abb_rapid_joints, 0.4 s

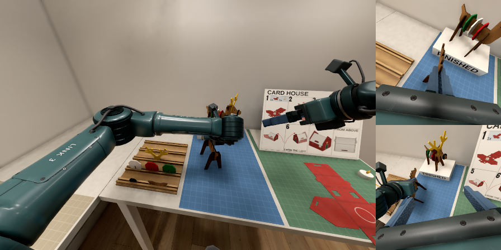R joints 78 64 -49 121 -99 73 25, 489 -210 252, 66 39 -64, 51 -86 0, 110. L joints 92 6 -93 88 -138 96 98, 570 -7 113, 73 23 -64, 29 -96 -1, 3. Torso joints 279. Base. Camera 118 15 430, 84 14 -52, 16 -99 0
T_ROB_R: MoveAbsJ [78.3,64.5,-48.7,121.1,-99.3,73.2,24.8], vmax, fine, tool0;
T_ROB_R: g_MoveTo 110.0;
T_ROB_L: MoveAbsJ [91.6,5.6,-93.3,88.4,-137.6,95.7,97.8], vmax, fine, tool0;
T_ROB_L: g_MoveTo 3.5;
Set_torso [279.1];
Set_base [0.0,0.0,0.0];

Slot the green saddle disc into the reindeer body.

T_ROB_R: MoveAbsJ [79.1,64.1,-48.4,120.7,-98.8,74.0,24.7], vmax, fine, tool0;
T_ROB_L: MoveAbsJ [93.4,5.6,-93.2,89.6,-135.8,96.8,98.4], vmax, fine, tool0;
T_ROB_L: g_MoveTo 19.8;
Set_torso [273.8];
